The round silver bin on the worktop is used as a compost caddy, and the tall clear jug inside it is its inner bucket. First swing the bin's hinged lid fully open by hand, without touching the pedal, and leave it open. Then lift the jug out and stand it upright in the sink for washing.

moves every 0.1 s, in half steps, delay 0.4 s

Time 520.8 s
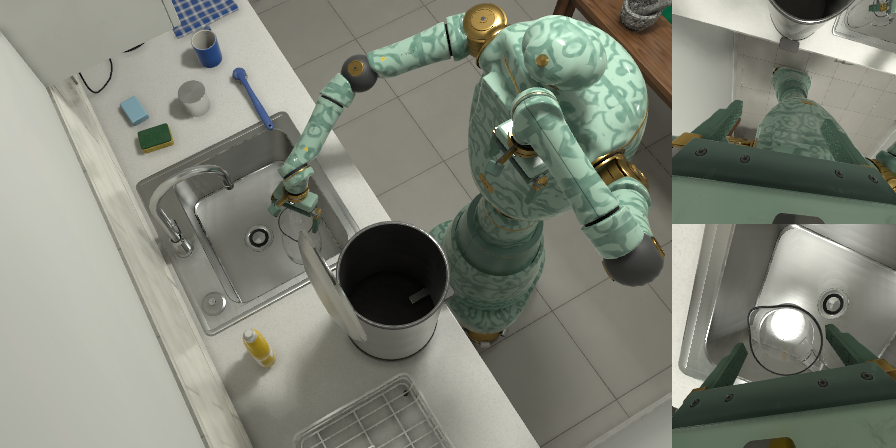C565 R443903432490597479410500544110e488825499 L564785399500600501451499587110e604758346

R514460508
R507480504
R502492501
hold
hold
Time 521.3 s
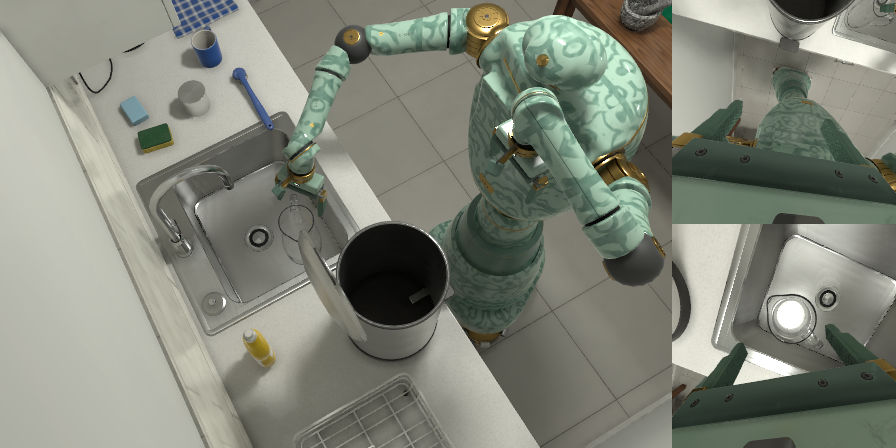C565 R448885435490597479410500543110e486814509 L564785399500600501451499587110e604758346

hold
hold
R502500499
R502502499
hold
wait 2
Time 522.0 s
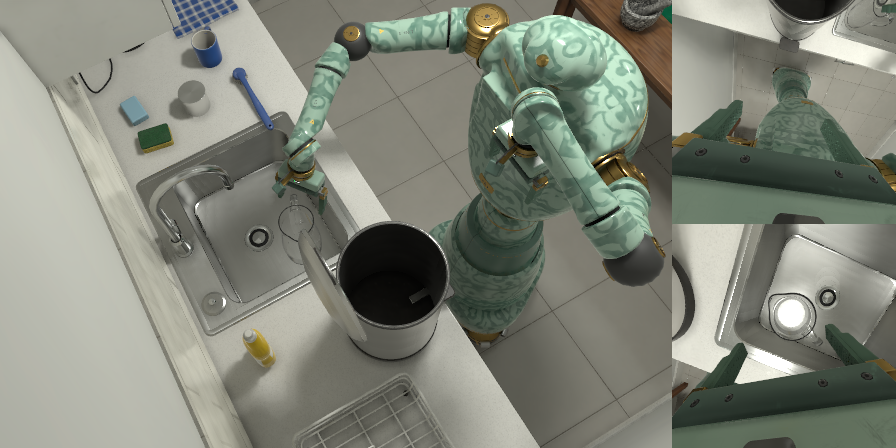C565 R448884435490597479410500543110e486813509 L564785399500600501451499587110e604758346

hold
hold
hold
hold
hold
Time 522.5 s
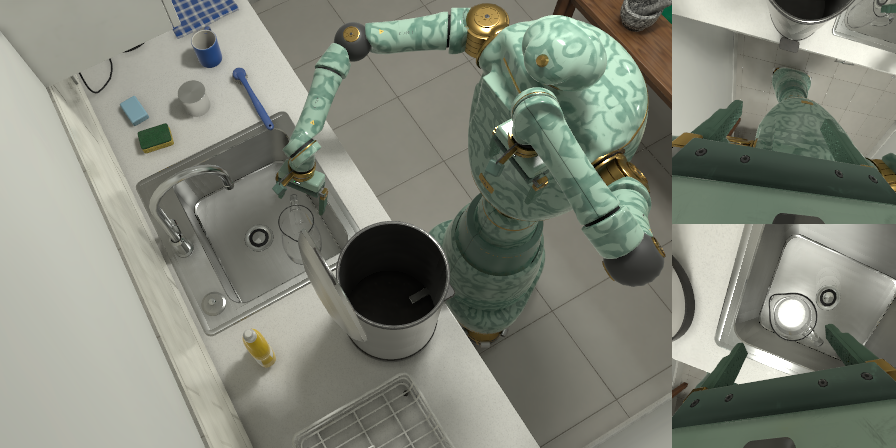C565 R448884435490597479410500543110e486813509 L564785399500600501451499587110e604758346

hold
hold
hold
hold
hold
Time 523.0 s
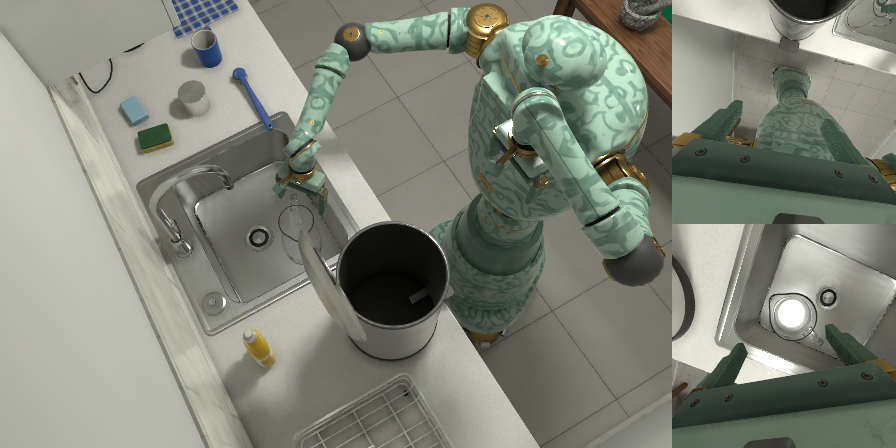C565 R448884435490597479410500543110e486813509 L564785399500600501451499587110e604758346

done
